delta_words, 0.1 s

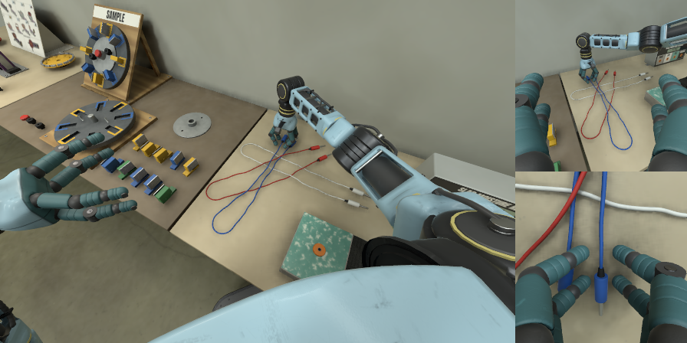R 101 546 542, -2 100 -5, -91 1 42, 22, tips 19 -19 131, 19 19 131, -19 20 131, -19 -20 131. L -241 249 179, 78 16 61, 61 4 -79, 112, tips 19 66 131, 19 -66 131, -19 -66 131, -19 66 131. Base. Camera 562, 0 81 58, 100 0 0

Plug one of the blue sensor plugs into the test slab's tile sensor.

R left 1 down 4 near 1 tipaway 0 open 1t500500500i500500500m500499500r500499501 L right 0 B500500500
